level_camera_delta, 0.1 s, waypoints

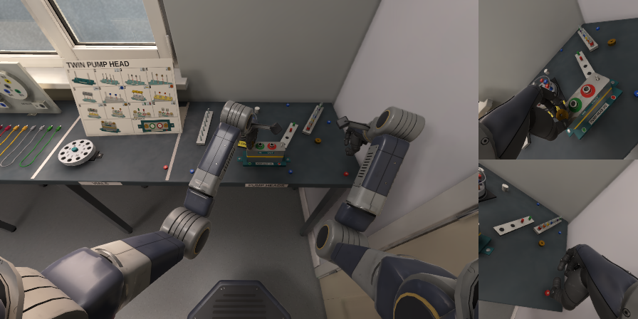R 363 507 440, 0 100 -1, 24 1 97, 5, tips 17 32 107, 18 62 108, 6 43 74, -9 40 66, -21 39 59. L 38 536 494, -1 100 -1, -27 -1 -96, 13, tips 21 -31 124, 27 -63 126, 5 -56 124, -10 -43 56, -22 -42 51. Base. Head 0 52. Camera 635, 0 79 61, 100 0 0

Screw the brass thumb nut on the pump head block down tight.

R500500500500500500499t500501499i500500500m500500500l500500500 L507499498500510499487t496468485i494521492m501508495r500500500l500500500 B499500500 E503500
